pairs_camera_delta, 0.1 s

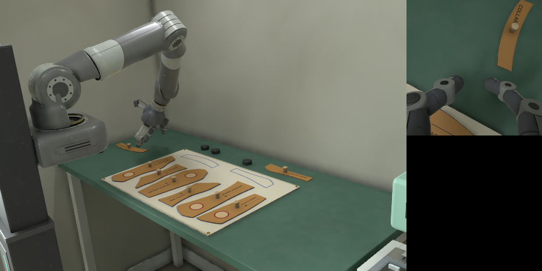R -255 19 1893, -40 76 51, 40 -35 85, 32, tips 0 -28 176, 30 125 157, 0 27 178, -30 125 157. Base. Camera 660, -8 -95 -31

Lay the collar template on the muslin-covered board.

position x=-29 y=-12 z=+43 rotation rx=-1.4 ry=-0.3 rz=-3.7 grip=+1 thumb thumb_x=+0 thumb_y=+0 thumb_z=+0 index index_x=+0 index_y=+0 index_z=+0 middle middle_x=+0 middle_y=+0 middle_z=+0 ring ring_x=+0 ring_y=-1 ring_z=+0
